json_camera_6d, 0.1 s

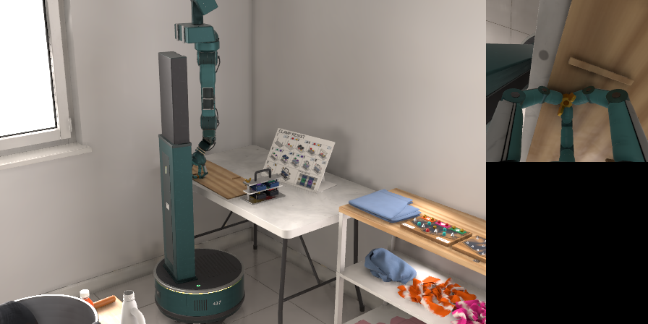R -260 96 3727, 0 95 32, 91 -13 39, 13, tips 0 -17 136, 13 8 136, -11 6 136. Base. Camera 1288, 0 -95 -32
{"arm": {"position": [-0.260, 0.096, 3.727], "rotation": [-0.409, -0.291, 0.865, 0.913, -0.128, 0.388], "gripper": 0.013, "thumb": [0.000, -0.017, 0.136], "index": [0.013, 0.008, 0.136], "middle": [-0.011, 0.006, 0.136]}, "base": [0.000, 0.000, 0.000]}

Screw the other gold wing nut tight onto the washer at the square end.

{"arm": {"position": [-0.252, 0.094, 3.722], "rotation": [-0.424, -0.288, 0.858, 0.905, -0.134, 0.403], "gripper": 0.000, "thumb": [0.000, -0.012, 0.134], "index": [0.005, 0.004, 0.131], "middle": [-0.006, 0.003, 0.132]}, "base": [0.000, 0.000, 0.000]}
